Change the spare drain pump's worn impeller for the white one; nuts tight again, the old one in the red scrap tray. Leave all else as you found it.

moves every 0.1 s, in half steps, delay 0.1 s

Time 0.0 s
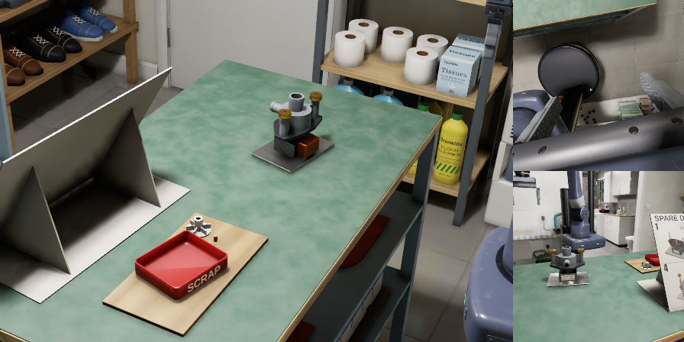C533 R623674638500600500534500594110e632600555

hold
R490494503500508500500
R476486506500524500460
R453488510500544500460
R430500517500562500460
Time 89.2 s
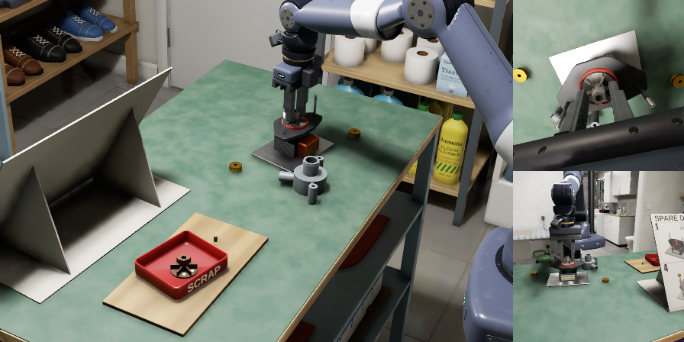C533 R529724649500600500564500577030e583636591

R505460498502498501500
R518458481502490501500
R532468459500480500520
R544486429500470500500
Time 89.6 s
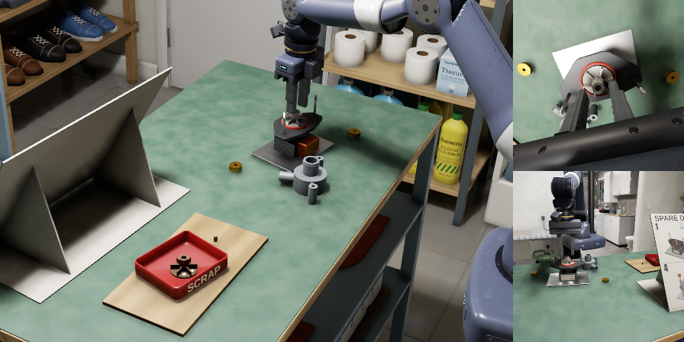C533 R530718647500600500562500579030e585632589

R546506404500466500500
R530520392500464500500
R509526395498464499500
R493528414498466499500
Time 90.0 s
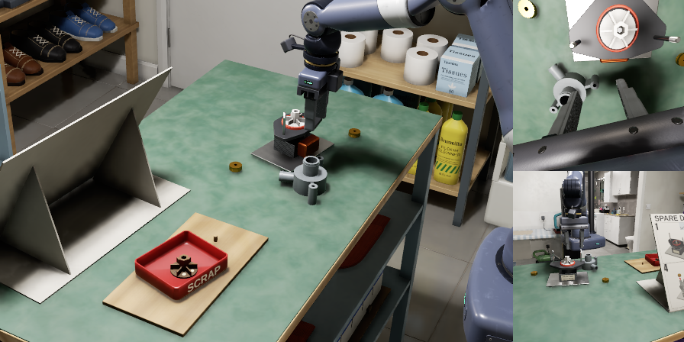C533 R538718628500600501541500591050e592619577

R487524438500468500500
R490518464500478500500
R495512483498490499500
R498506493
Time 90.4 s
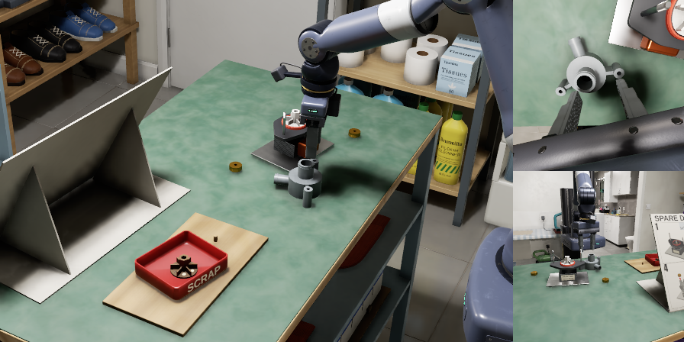C533 R536724614500600500519500598050e591616571

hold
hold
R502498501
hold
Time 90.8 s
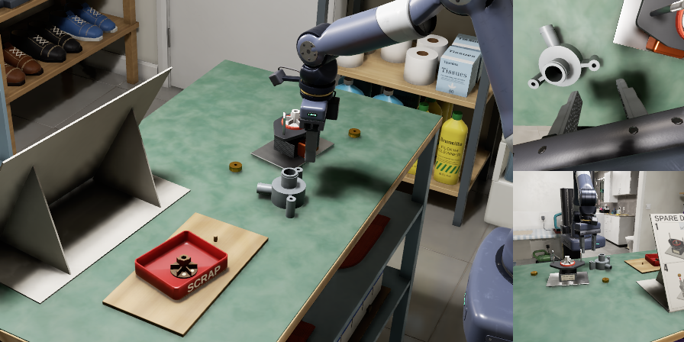C533 R536725613500600500518500598050e590617571

hold
R488500487
R471502470
R453504448
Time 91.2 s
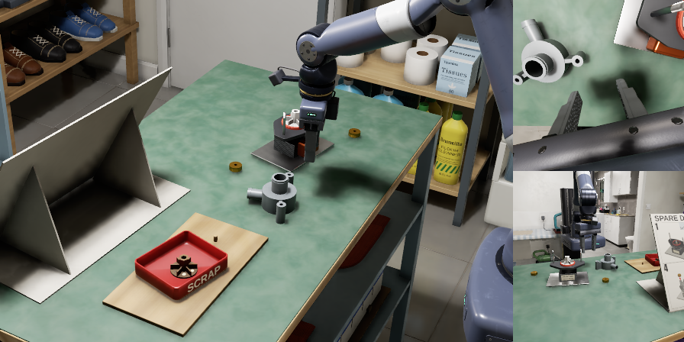C533 R535725612500600500518500598050e590617571

R441508435
R444514439
R454520451
R474532473
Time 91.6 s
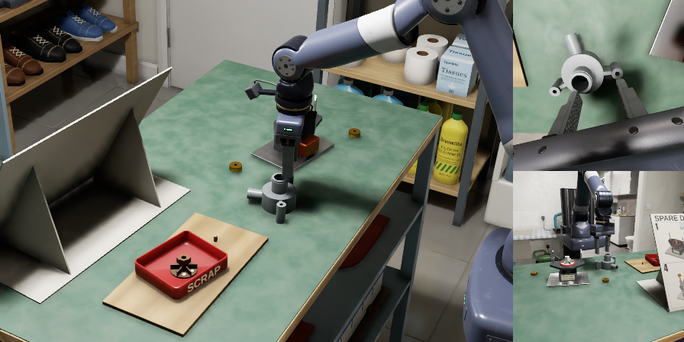C533 R523727600500600500518500598050e583619566

R493538491
R503530499
R502518501501498503460
R504508501502500501460
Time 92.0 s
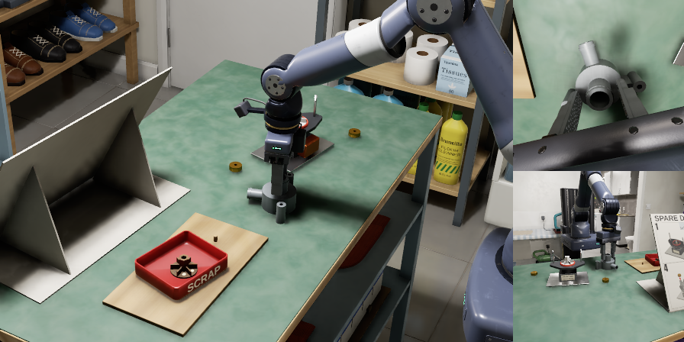C533 R520734596500600500518500598050e579623566

R504500500500500500460
R503498499500500500463
hold
hold
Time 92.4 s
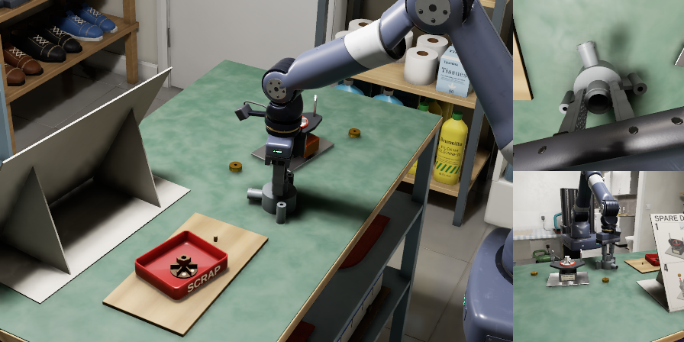C533 R520735596500600500518500598032e578623566

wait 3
R502498501
hold
hold
R503476503500502500500
R504450508500506500500
R507424528500512500500
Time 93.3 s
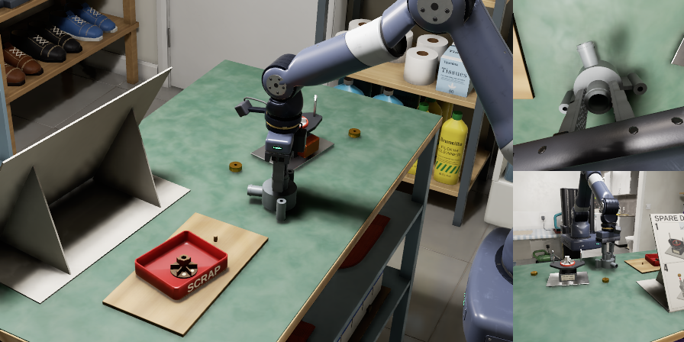C533 R520732597500600500519500598032e579622566

R512406554500520500500
R518404579499524502500
R518414594500526500500
R519426603500526500500
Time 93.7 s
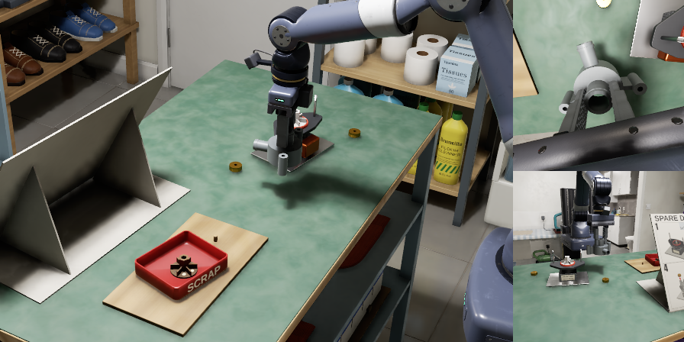C533 R522712610500600500534500594032e586618567

R520434608500526500500
R522440613500528500500
R522450608500528500500
R518464590502524501500
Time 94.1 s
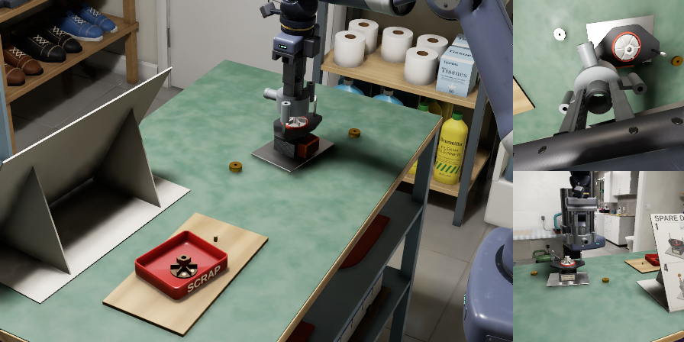C533 R526698634500600499552501585032e588622577

R516476572502520501500
R510488547500514500500
R506498524500508500500
R503500510
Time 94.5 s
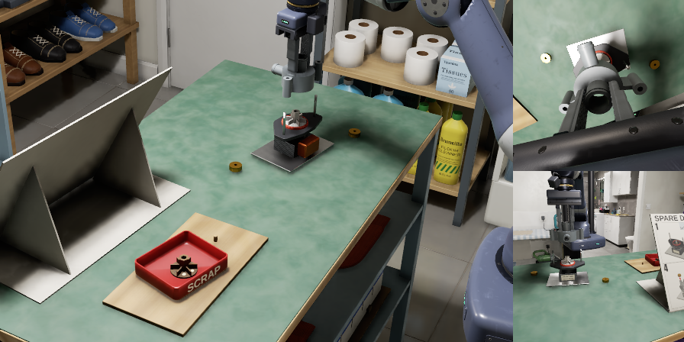C533 R529694648500600499563501577032e587629587

hold
hold
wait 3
R500498496
hold
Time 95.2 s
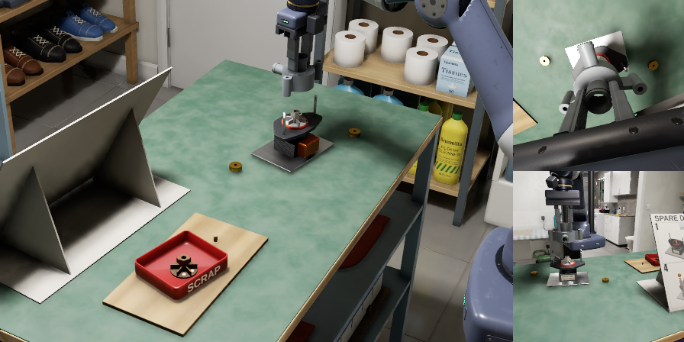C533 R529694649500600500564500577032e587630588

hold
hold
R503516499
R503532499
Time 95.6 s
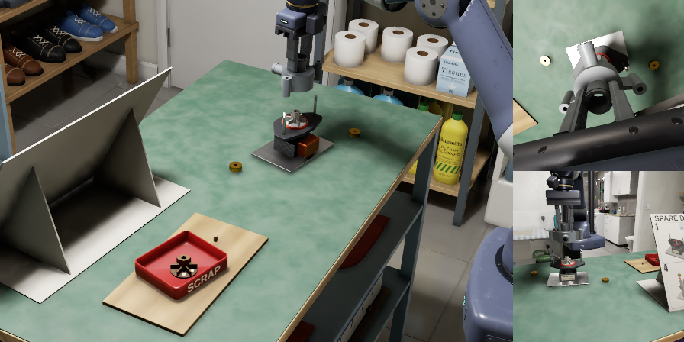C533 R529695649500600500564500577032e587630587

R503538499
R503536499
R503528499
R503516499
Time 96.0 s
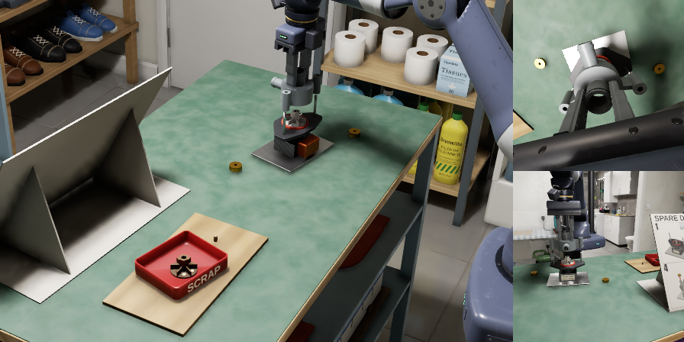C533 R529703649500600500564500577032e586630588

R503512499
R501510498
R501506498
hold
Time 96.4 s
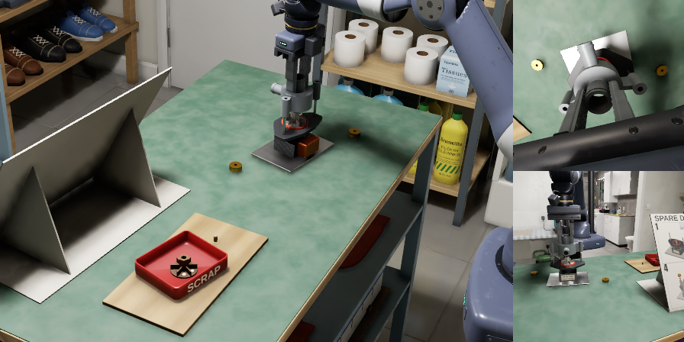C533 R529706649500600500564500577032e586631588

hold
hold
R503516499
R503536499
R503544499
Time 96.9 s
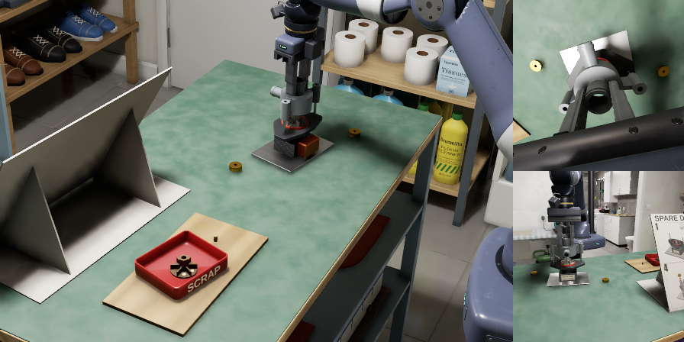C533 R529709649500600500564500577032e586631589

R503540499
R503528499
R501516498
R501506498
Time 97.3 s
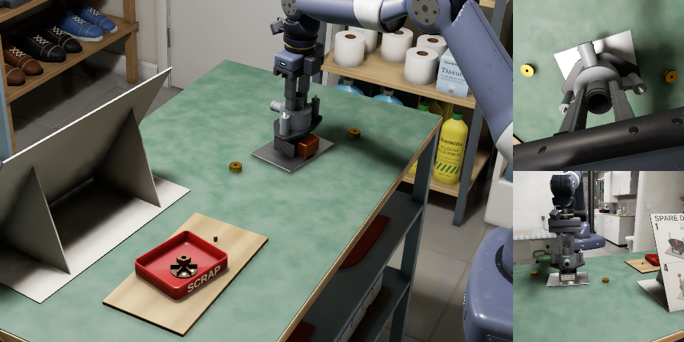C533 R529717649500600500564500577032e585634590

hold
R503502499500500500500
hold
R503502499500500500519
hold
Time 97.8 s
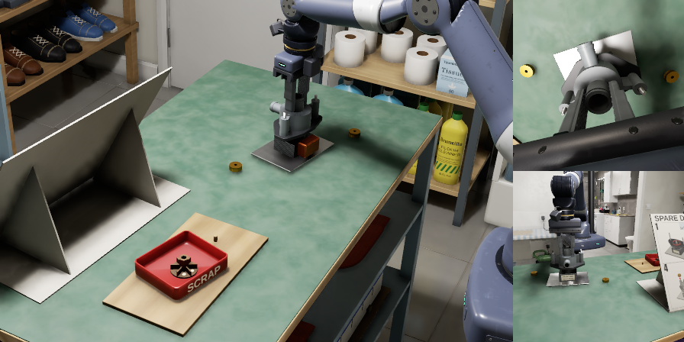C533 R529718649500600500564500577033e584634590

hold
hold
R500494500
R501474498
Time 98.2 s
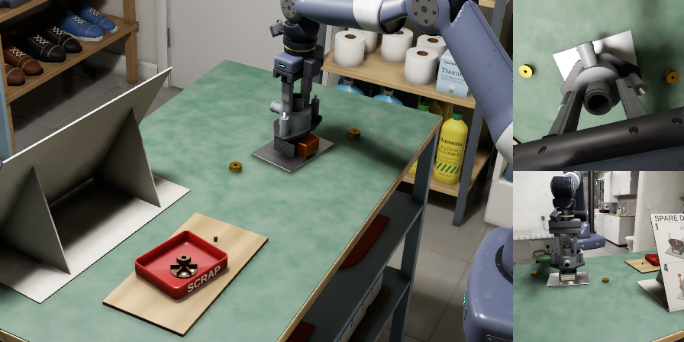C533 R529718649500600500564500577051e584634590

R501450498
R499432497500494500500
R492434493500486500491
R467470475500462500500
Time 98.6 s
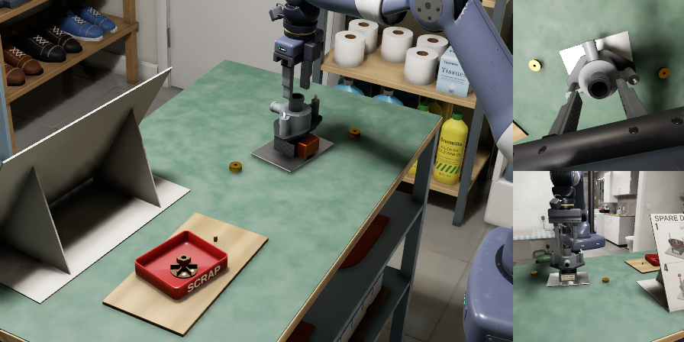C533 R528707648500600500561500579049e585632589

R441520457500436500500
R424556446500420500500
R417572442500414500500
R419586442500412500500
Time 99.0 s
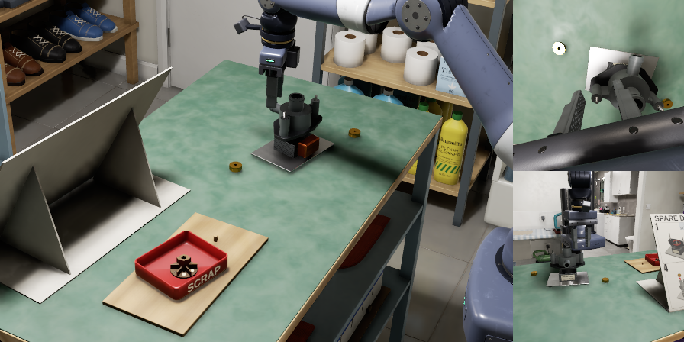C533 R515713639500600500517500599042e579635586

R427590445500410500500
R443582458500414500500
R463566473499426502500
R481546487499446502500
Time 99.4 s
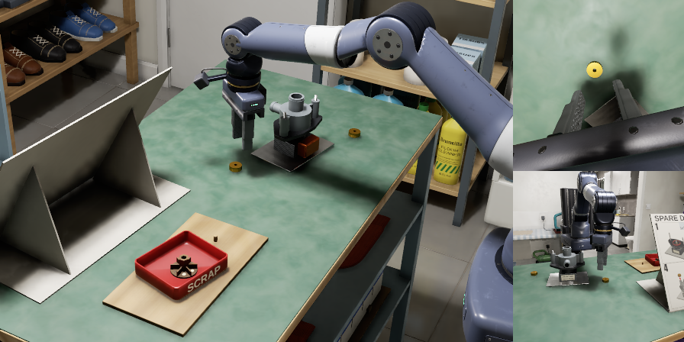C533 R500731628501600500453500588042e568647583

R494524493502470501500
R501508498502488501500
hold
hold
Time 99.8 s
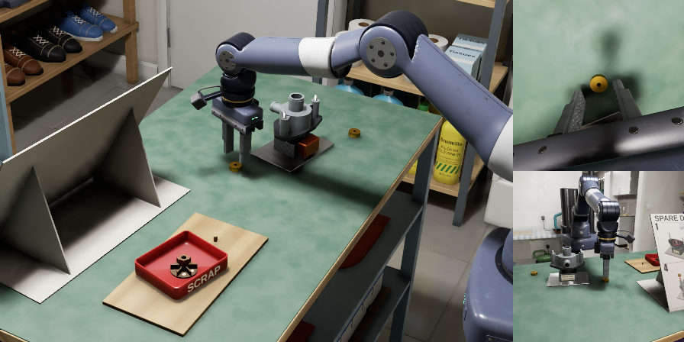C533 R498737627500600501436500577042e565650583

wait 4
R502498501
hold
hold
hold
R501514498
R499526497
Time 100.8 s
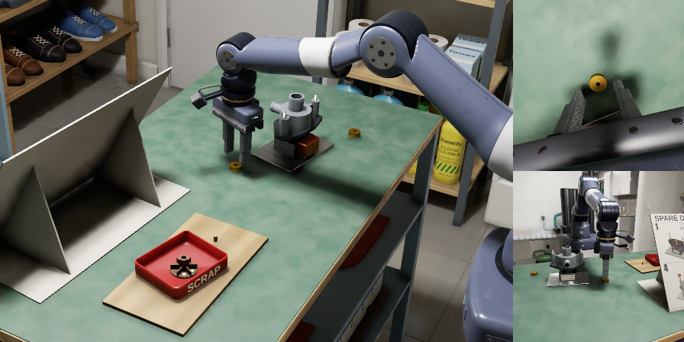C533 R498736627500600501436500577042e565650583

R501530498
R502526501
R503520499
R501512498497500501460
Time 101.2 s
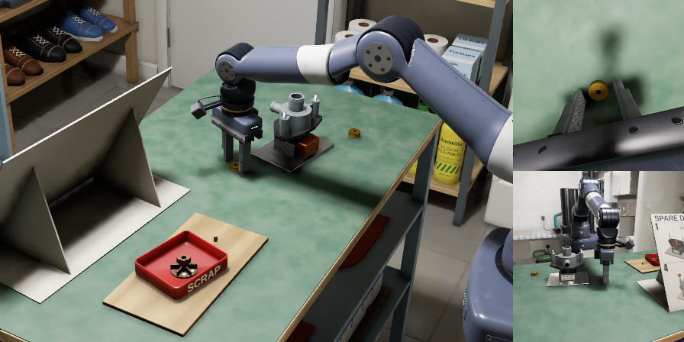C533 R498743627500600501436500577042e564653584

R501504498
R502500501500500500500
hold
hold
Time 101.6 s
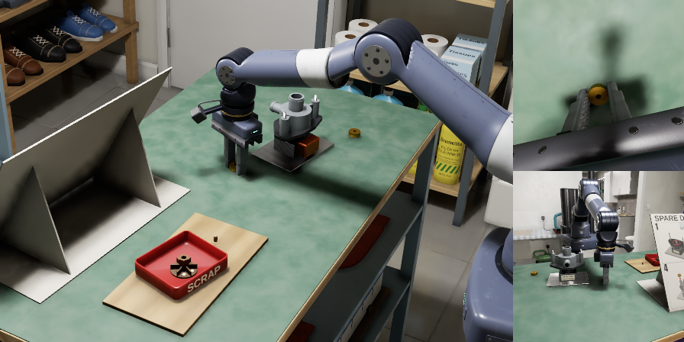C533 R498745627500600500436500577027e564655584

hold
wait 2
R504478500500488500500
R510456502500472500500
R523430508500446500500
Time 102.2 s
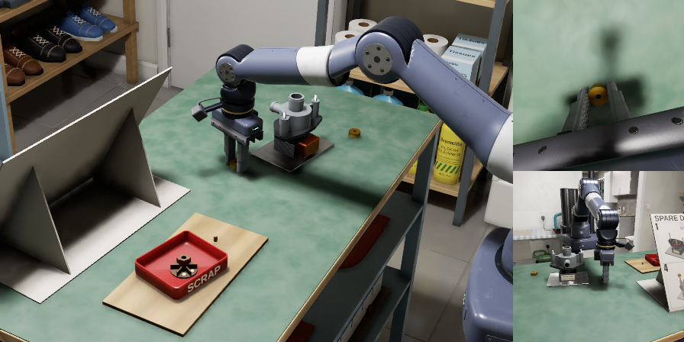C533 R498742627500600500431500572026e564654584

R538412514500424500500
R553402518500414500500
R561402520500412500500
R564406524500412500500
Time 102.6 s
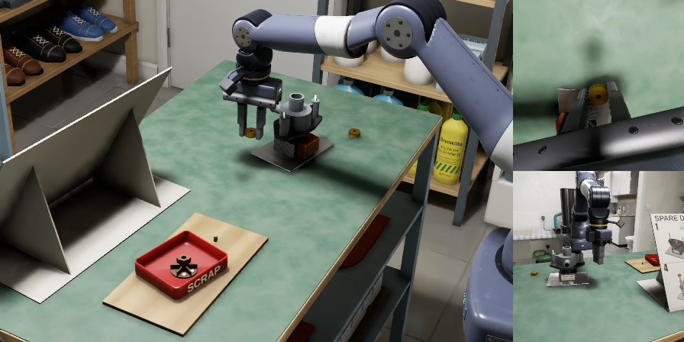C533 R507723631500600500403500523026e571641583

R562416523500414500500
R555434518501418498500
R546452515501430498500
R530472511500450500500
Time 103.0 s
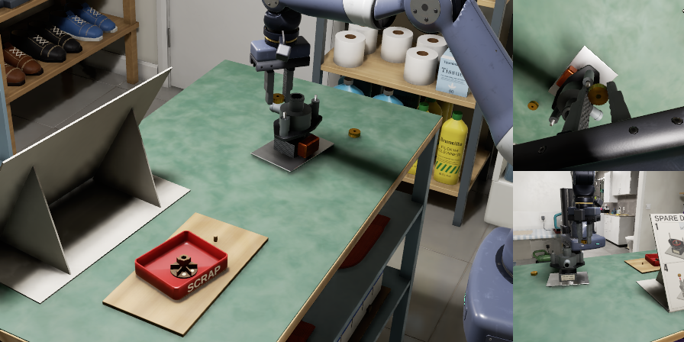C533 R519706635500600500408500462026e581630582

R518490504500474500500
R508498501
R504498500500498500500
hold
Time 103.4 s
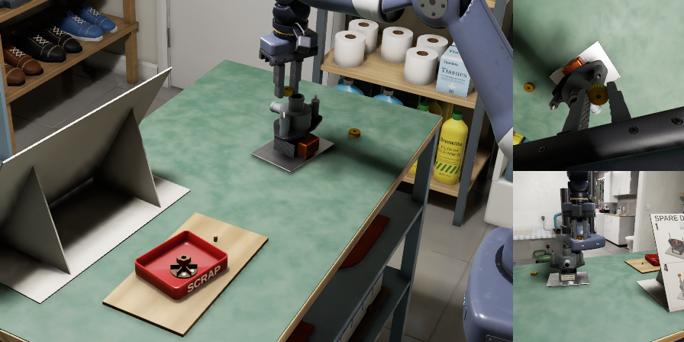C533 R523704637500600500416500446026e584627582

hold
R501518498
R501536496
R501542496
R501536498
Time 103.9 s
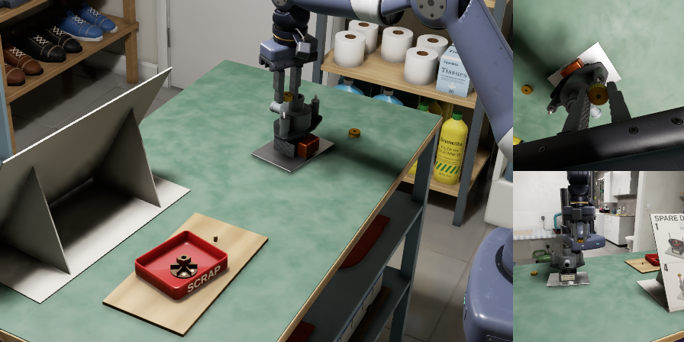C533 R523708636500600500416500446026e584628582

R501526498
R503516499
R503512499
R502510501
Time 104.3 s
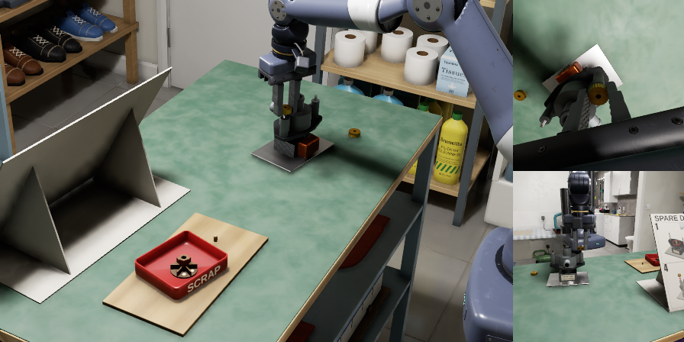C533 R523715636500600500416500446026e583629583

R502506501
R503502499
hold
hold
R503502499500548500500
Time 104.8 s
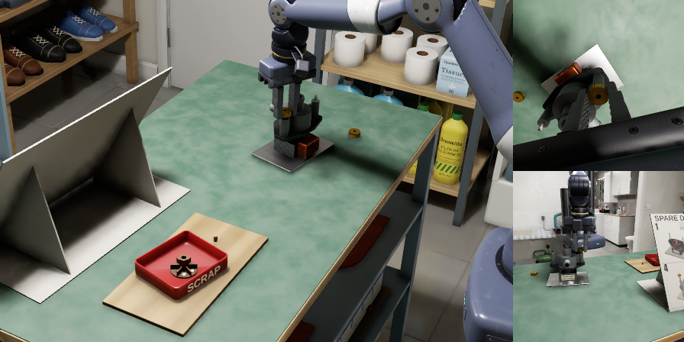C533 R523716636500600500416500446026e582630583

R503502499500596500500
R503502499500612500500
R503502499500614500500
R503502499500616500500
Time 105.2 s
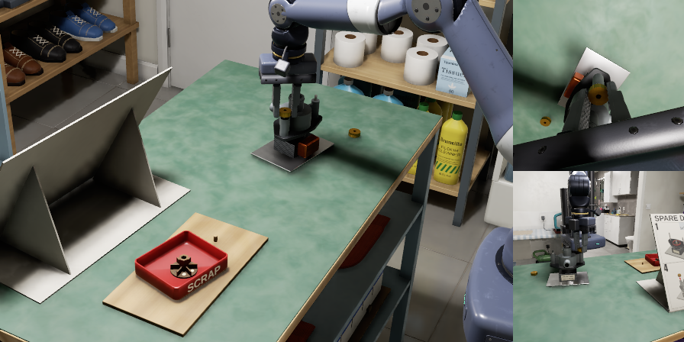C533 R523716636500600500400500499026e582630583

R503502499500614500500
R503502499500614500500
R503502499500614500500
R503502499500614500500
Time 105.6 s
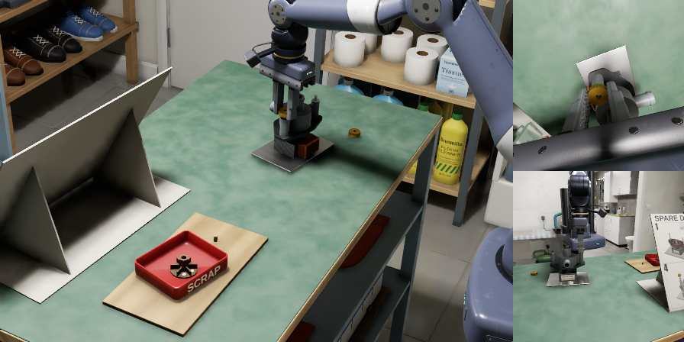C533 R522716636500600500435500576026e582630583

R503502499500614500500
R503502497500616500500
R503502497500614500500
R503502497500612500500
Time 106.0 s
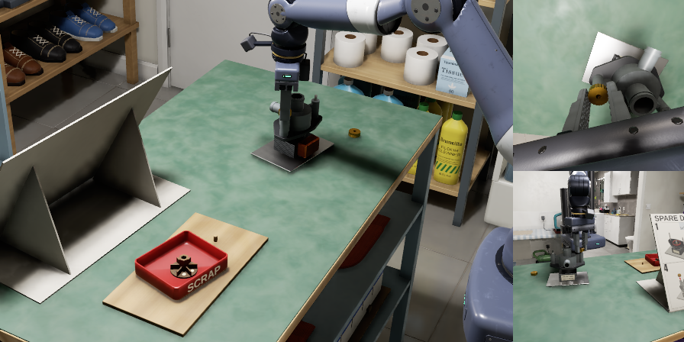C533 R522716636500600500516500599026e582630583

R503502497500614500500
R503502497500616500500
R503502499500614500500
R503502499500614500500
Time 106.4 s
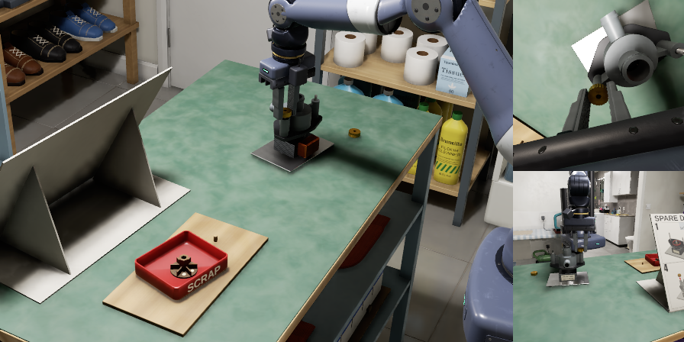C533 R522716636500600500585500552026e582630583

R503502499500616500500
R503502499500616500500
R501502498500614500500
R501502498500614500500
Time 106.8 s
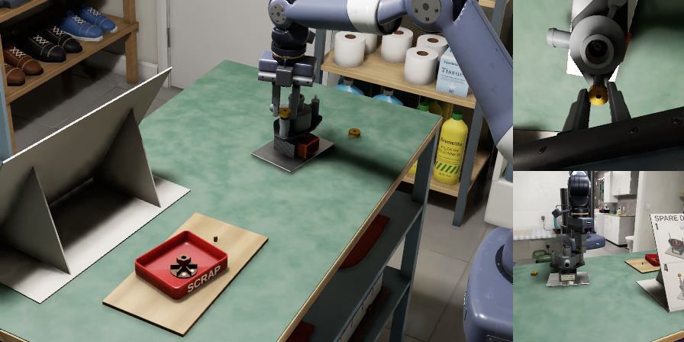C533 R523716636500600500595500469026e582630583

R503502499500614500500
R503502499500616500500
R503502499500612500500
R503502499500614500500
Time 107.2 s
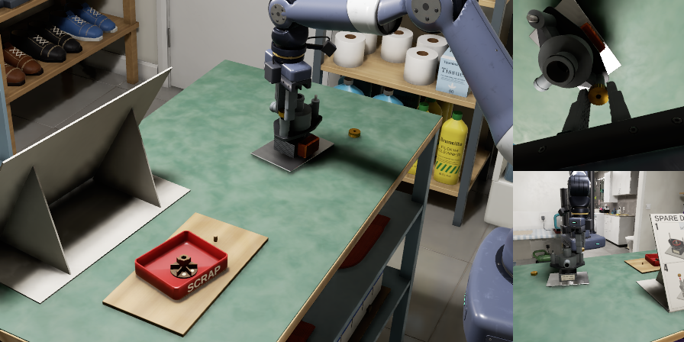C533 R523716636500600500539500408026e582630583

R503502499500608500500
R503502499500584500500
R502502501500552500510
R502502501500524500500
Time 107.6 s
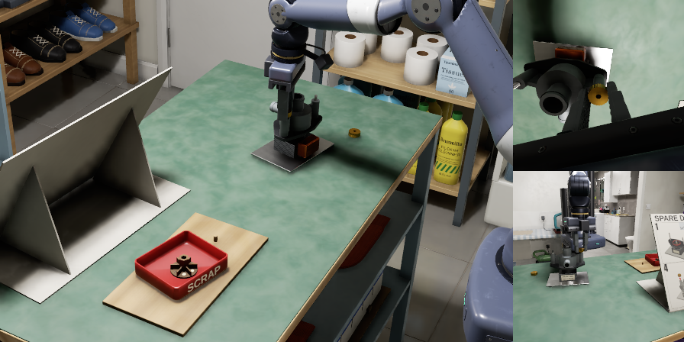C533 R523716636500600500464500407026e582630583

hold
hold
R501498498500492500500
R501498498500450500500
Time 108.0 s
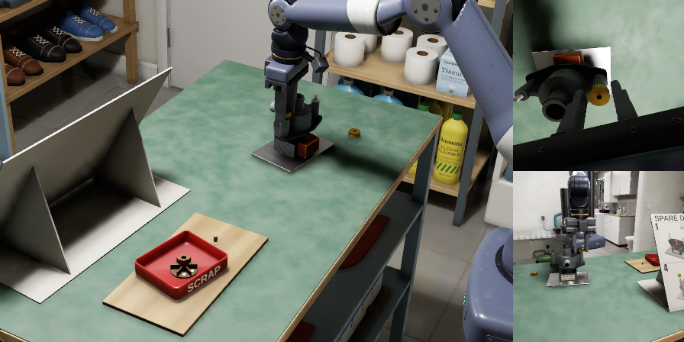C533 R523717636500600500455500411036e582630584

R503498499500406500500
R503498499500388500500
R503498499500382500500
R503498499500380500500
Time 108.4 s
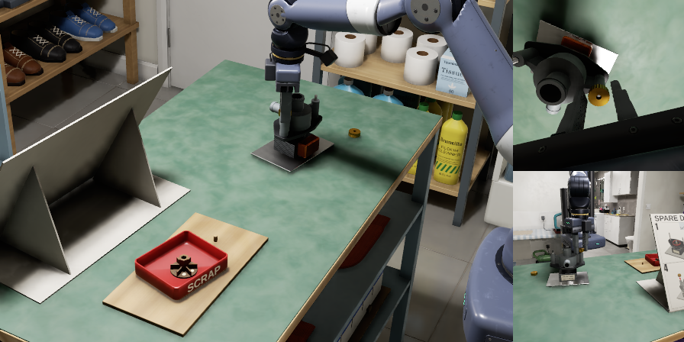C533 R523717636500600500511500401036e582630584

R503496499500382500500
R501498498500384500500
R501498498500386500500
R503498499500384500500
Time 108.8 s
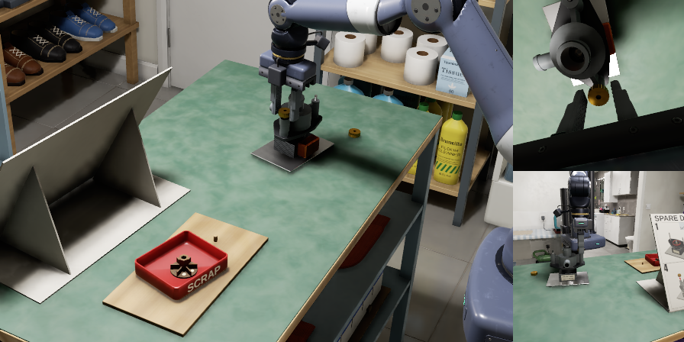C533 R523717636500600500585500447036e582630583

R503498499500384500500
R502498501500382500500
R502498501498380499500
R503498499498384499500
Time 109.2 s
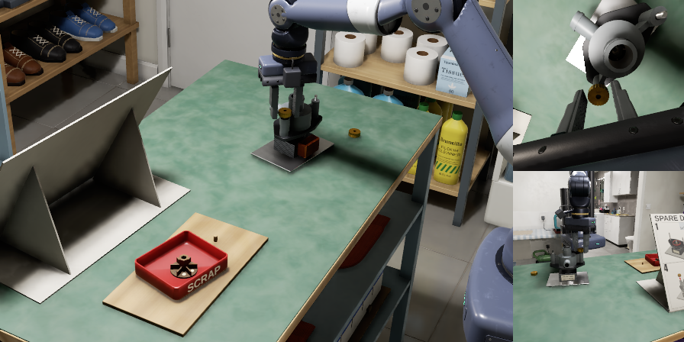C533 R522717636500600500594500533036e582630583

R503498499500384500500
R503498499502382501500
R501498498500382500500
R501498498500382500500
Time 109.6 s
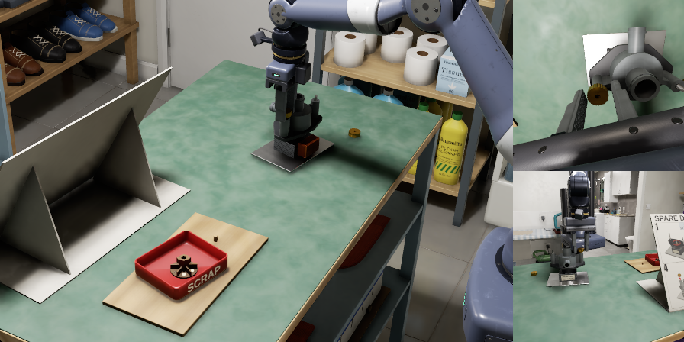C533 R523717636500600500534500594036e582630583

R502498501500380500500
R503498499500384500500
R503498499500382500500
R501498498500382500500
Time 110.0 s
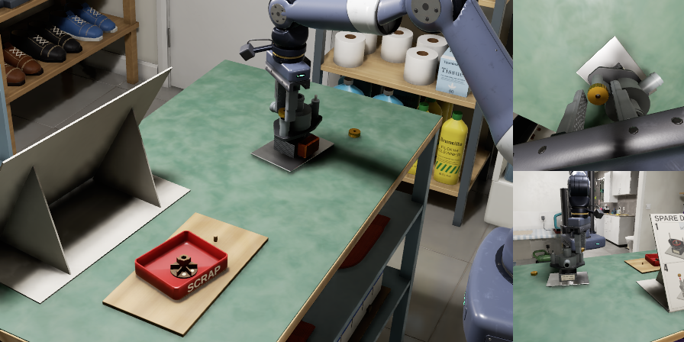C533 R523717636500600500448500586036e582630583

R502498501500382500500
R503498499500382500500
R503498499500390500500
R501498498502416501500
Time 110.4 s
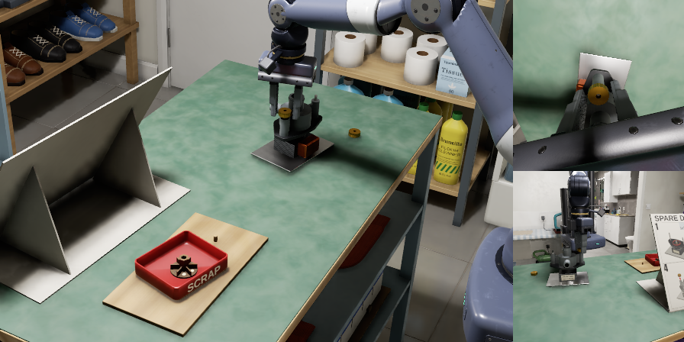C533 R523716636500600500401500513036e582630584

R500498500502450501465
R503496499500476500500
R503498499
hold
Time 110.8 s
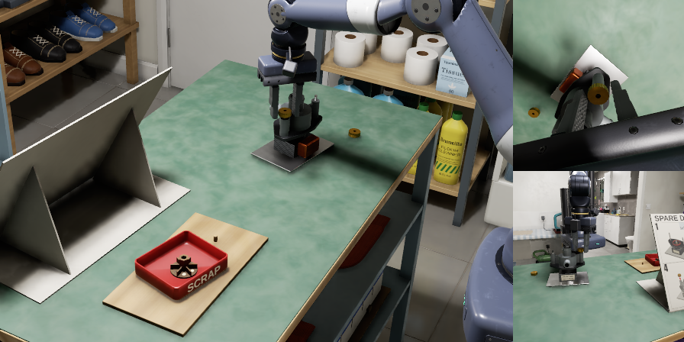C533 R523716636500600500405500470036e582630583

hold
hold
hold
hold
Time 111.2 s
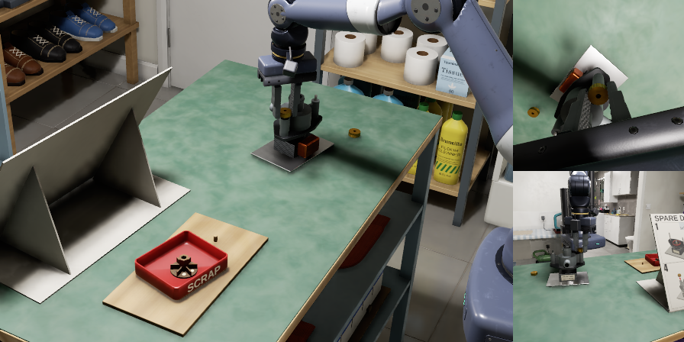C533 R523716636500600500405500470026e582630583

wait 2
R503498499500548500500
R503498499499598502500
R503498499499616502500
R503498499500616500500
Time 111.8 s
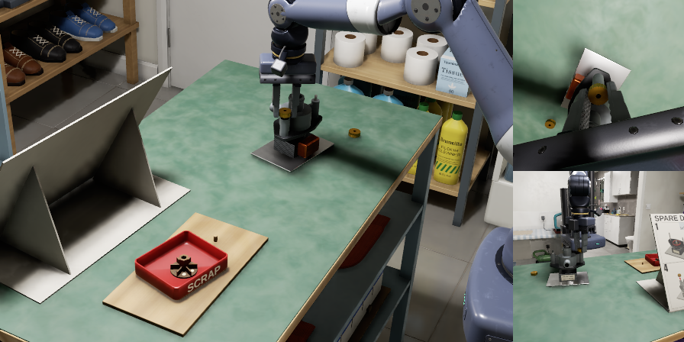C533 R523716636500600500400500506025e582630583

R503498499500616500500
R503498499500618500500
R503498499500618500500
R503500499500618500500
